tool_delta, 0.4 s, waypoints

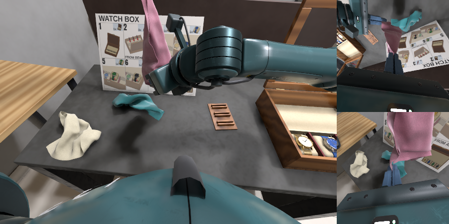R -36 235 317, -52 63 57, 74 -1 68, 2. L -63 42 396, 19 98 10, -70 6 72, 2. Base. Head 6 49. Camera 429, 0 75 66, 100 0 0

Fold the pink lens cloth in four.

R496497461503487497498 L513515502506504499498 B500500500 E500500
